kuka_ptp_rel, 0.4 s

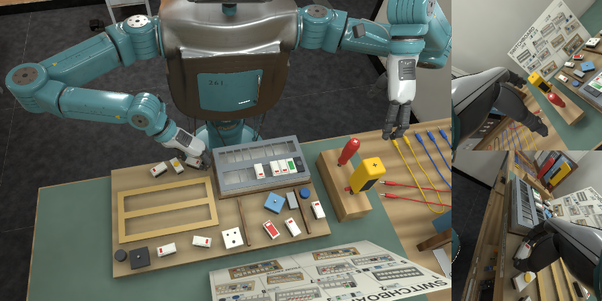R joints 106 61 -95 139 79 -52 18, 387 -126 55, 0 -1 -100, 44 90 0, 43, tips 15 18 125, 22 75 125, 4 76 125. L joints 104 65 -40 123 87 -112 51, 431 309 279, 0 0 -100, -100 0 0, 96, tips 15 12 123, 21 -106 124, 4 -106 125. Torso joints 208. Camera 842 -78 854, -51 5 -86, 9 100 0

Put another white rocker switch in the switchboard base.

R: PTP_REL {A1 0.77, A2 0.01, A3 0.63, A4 0.03, A5 1.31, A6 -0.56, A7 -0.14}
R: GRIP(23.8)
R: SET_thumb({thumb_x 4.5, thumb_y 39.3, thumb_z -16.0})
R: SET_index({index_x -1.1, index_y -24.3, index_z -7.8})
R: SET_middle({middle_x 0.0, middle_y -11.1, middle_z -4.0})
